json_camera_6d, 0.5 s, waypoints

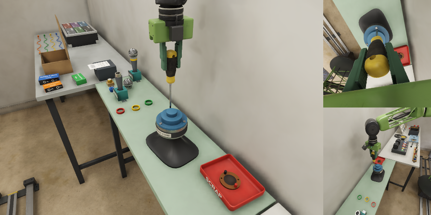R 27 -118 607, 2 82 57, 93 -22 28, 32. Base. Camera 530, -2 -82 -57
{"arm": {"position": [0.027, -0.118, 0.607], "rotation": [-0.358, -0.523, 0.773, 0.933, -0.219, 0.284], "gripper": 0.032}, "base": [0.000, 0.000, 0.000]}

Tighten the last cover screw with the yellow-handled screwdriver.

{"arm": {"position": [0.025, -0.119, 0.607], "rotation": [-0.916, -0.210, 0.342, 0.401, -0.527, 0.750], "gripper": 0.000}, "base": [0.000, 0.000, 0.000]}
